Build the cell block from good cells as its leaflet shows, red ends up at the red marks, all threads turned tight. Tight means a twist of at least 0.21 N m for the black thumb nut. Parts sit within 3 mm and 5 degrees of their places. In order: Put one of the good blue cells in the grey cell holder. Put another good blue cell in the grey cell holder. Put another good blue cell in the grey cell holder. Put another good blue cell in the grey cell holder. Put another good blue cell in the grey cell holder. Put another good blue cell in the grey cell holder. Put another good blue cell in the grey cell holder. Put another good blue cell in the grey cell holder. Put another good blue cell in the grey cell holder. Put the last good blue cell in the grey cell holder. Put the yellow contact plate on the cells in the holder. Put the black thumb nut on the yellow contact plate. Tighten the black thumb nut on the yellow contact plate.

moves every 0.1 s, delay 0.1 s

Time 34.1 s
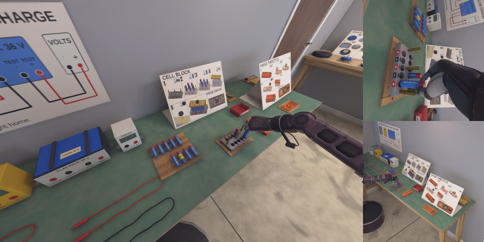C544 R579614348505583555402494517006t513526604i513552605m506538553r491536547l482535543e609570258

R500503499
R499502499
R499502499
R499502499
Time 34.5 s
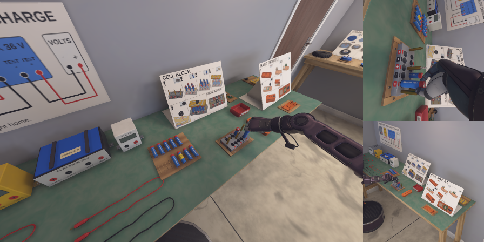C544 R580615348505583556402494517006t513526604i513552605m506538553r491536547l482535543e609570257

R499503499
R499504500
R499505500
R499505499
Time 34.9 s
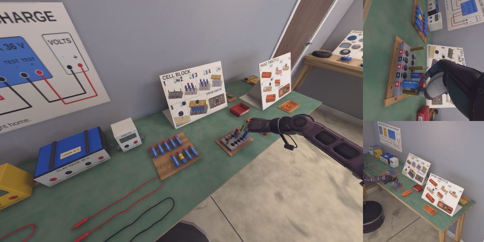C544 R580617348505583555402494517006t513526604i513552605m506538553r491536547l482535543e609571258

R499505499
R499505499
R498505500e500498501
Re500498501
